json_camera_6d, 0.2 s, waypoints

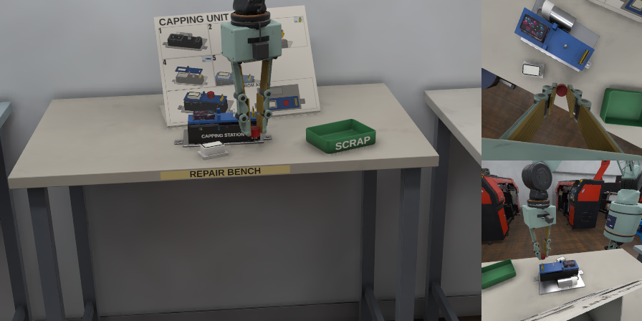R 31 -88 1897, 3 93 37, 92 -18 36, 27. Camera 702, -4 -93 -37
{"arm": {"position": [0.031, -0.088, 1.897], "rotation": [-0.399, -0.327, 0.857, 0.916, -0.177, 0.360], "gripper": 0.027}}

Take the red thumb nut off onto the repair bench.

{"arm": {"position": [0.038, -0.062, 1.896], "rotation": [-0.128, -0.362, 0.923, 0.991, -0.082, 0.105], "gripper": 0.000}}
